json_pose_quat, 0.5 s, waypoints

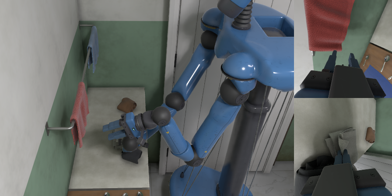R 521 24 816, 12 -73 -68, 0 -68 73, 6. L 578 285 1135, 93 0 -37, -37 0 -93, 40. Base. Camera 475 1187 2014, -4 -79 -62, -100 4 2
{"right": {"position": [0.521, 0.024, 0.816], "rotation": [0.397, 0.916, 0.023, 0.054], "gripper": 0.006}, "left": {"position": [0.578, 0.285, 1.135], "rotation": [0.394, -0.586, 0.586, -0.397], "gripper": 0.040}, "base": [0.000, 0.000, 0.000]}

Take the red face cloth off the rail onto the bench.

{"right": {"position": [0.522, 0.018, 0.822], "rotation": [0.391, 0.918, 0.021, 0.057], "gripper": 0.029}}
